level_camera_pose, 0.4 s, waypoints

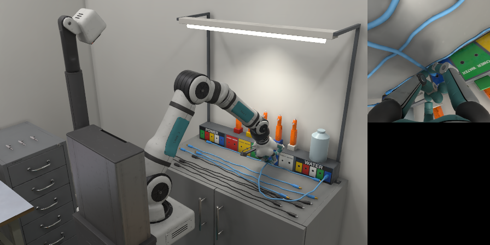R 361 832 1477, 32 88 35, 59 -47 66, 39, tips 0 28 100, 9 -1 144, 16 22 108, -16 22 108, -8 -1 143. Base. Camera 875, -1 39 92, 100 3 0
R590708619532588535559453566039t500500500i500500500m500500500r500500500l500500500 B500500500

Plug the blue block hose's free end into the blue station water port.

R592708621532588535559452565039i486500491l514501491 B501500501
